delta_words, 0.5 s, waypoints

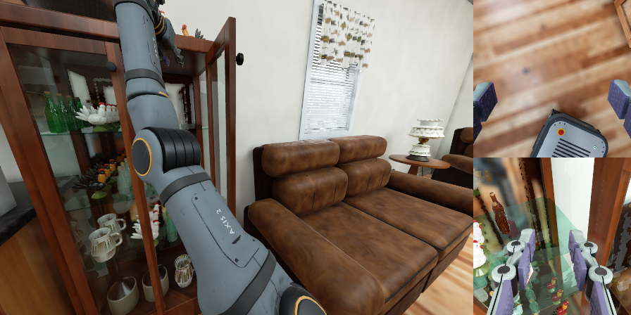R -212 -164 591, -6 27 96, 99 12 3, 35. L -427 263 -287, -48 88 0, -10 -6 99, 106. Camera 1265, 0 27 96, 100 0 0

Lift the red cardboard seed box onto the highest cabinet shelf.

R left 67 down 151 away 50 tipnear 1 cw 1 tipright 1 L right 1
